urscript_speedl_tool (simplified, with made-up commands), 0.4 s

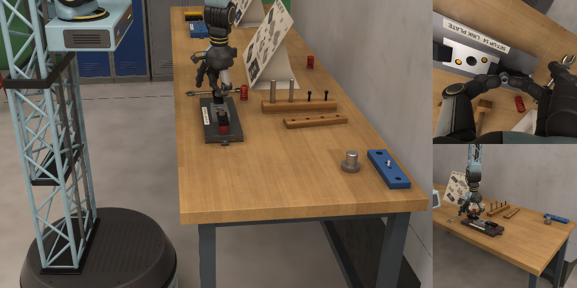R 0 697 1713, -3 100 6, -42 -7 90, 11, tips 0 -19 158, 30 96 176, 0 16 160, -30 96 176. Base. Camera 775, 0 47 89, 100 1 0

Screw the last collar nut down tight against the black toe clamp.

speedl(in_tool([0.000, 0.000, 0.000, 0.00, 0.09, -1.59]), a=5)
rq_move(225)
set_thumb([0.000, -0.008, 0.000])
set_index([0.000, 0.000, 0.000])
set_middle([0.000, 0.008, 0.000])
set_ring([0.000, 0.000, 0.000])
set_base([0.000, 0.000, 0.000])
